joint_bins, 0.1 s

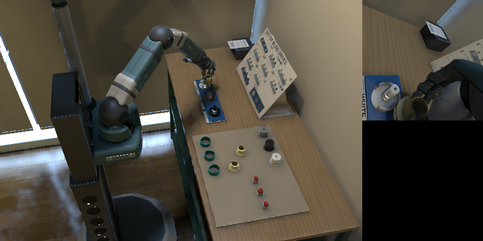R joints -41 54 86 4 0, 550 452 116, 0 -1 -100, 75 66 -1, 25, tips 15 25 124, 24 65 126, 6 66 125. Torso joints 677. Base. Camera 120 -1072 1434, 13 68 -72, 98 -20 -1

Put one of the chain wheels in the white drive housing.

125 134 118 133 128 28 128 128 128 128 128 128 128 128 128 128 128 128 128
